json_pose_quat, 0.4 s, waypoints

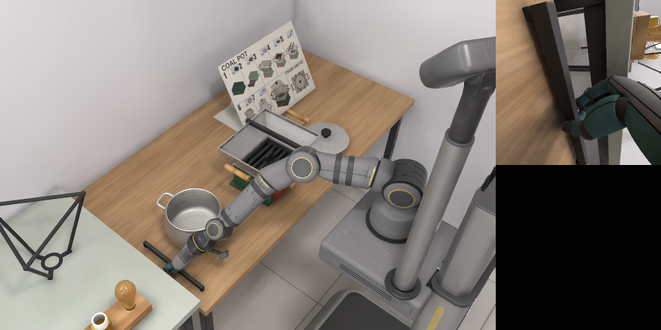R 532 419 18, 59 1 -81, -1 100 0, 10, tips 13 28 105, 18 51 105, 3 51 106. Base. Camera -235 952 1396, 46 -52 -72, -76 -65 0
{"arm": {"position": [0.532, 0.419, 0.018], "rotation": [0.312, -0.006, 0.950, 0.002], "gripper": 0.010, "thumb": [0.013, 0.028, 0.105], "index": [0.018, 0.051, 0.105], "middle": [0.003, 0.051, 0.106]}, "base": [0.000, 0.000, 0.000]}

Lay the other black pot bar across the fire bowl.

{"arm": {"rotation": [0.310, -0.009, 0.951, 0.002], "gripper": 0.000, "thumb": [0.014, 0.046, 0.099], "index": [0.017, 0.041, 0.102], "middle": [0.004, 0.043, 0.103]}, "base": [0.000, 0.001, 0.000]}
